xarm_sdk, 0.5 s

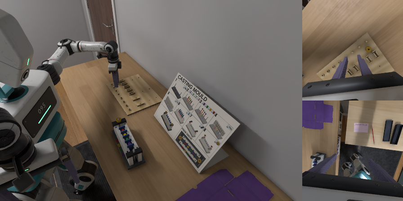R 320 -300 314, 0 0 -100, -82 -57 0, 128. L 314 497 79, 0 -1 -100, -5 100 -1, 40. Base. Camera 599 -490 822, -4 74 -67, 100 6 0
right.set_servo_cartesian([319.8, -300.2, 313.5, 179.9, 0.0, -55.0])
right.set_gripper_position(850)
left.set_servo_cartesian([314.3, 497.2, 78.9, -179.4, 0.2, -177.0])
left.set_gripper_position(263)
base.move(0.0, 0.0, 0.0)

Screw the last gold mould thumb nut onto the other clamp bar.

right.set_servo_cartesian([319.5, -300.1, 313.4, 179.8, -0.1, -55.1])
left.set_servo_cartesian([295.6, 575.1, 51.4, -180.1, 0.0, -150.4])
base.move(0.1, 0.0, 0.0)
